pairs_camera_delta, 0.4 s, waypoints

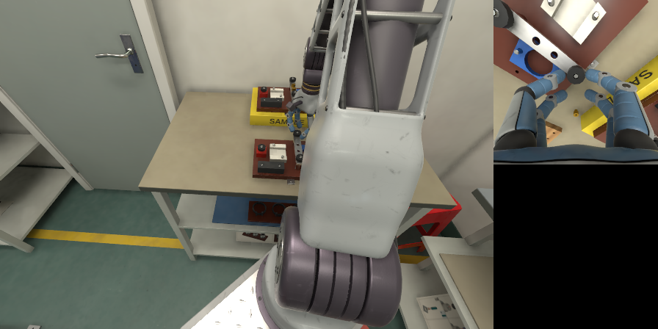R 191 -121 739, 0 67 75, -61 -59 53, 29, tips 18 -23 147, 18 23 146, -18 22 147, -18 -22 146. Base. Camera 543, 0 -67 -74

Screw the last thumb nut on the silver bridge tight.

position x=-16 y=-6 z=+6 rotation rx=+0.1 ry=-38.4 rz=-42.8 grip=-1 thumb thumb_x=+0 thumb_y=+0 thumb_z=+0 index index_x=+0 index_y=+0 index_z=+0 middle middle_x=+0 middle_y=-1 middle_z=-1 ring ring_x=+0 ring_y=+1 ring_z=+0 | base forward=+0 left=+0 turn_left=+0.0
